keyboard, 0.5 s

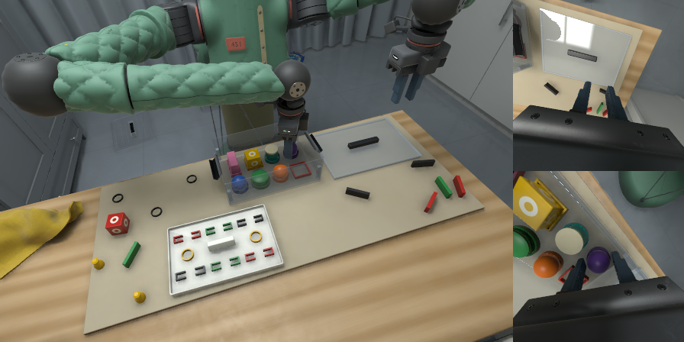R 53 548 574, 0 100 0, 24 0 97, 48. L 322 405 580, 0 100 0, 96 1 27, 28. Camera 587, -6 74 67, 100 8 0

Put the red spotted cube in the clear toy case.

R> a15 r74 s8 z4
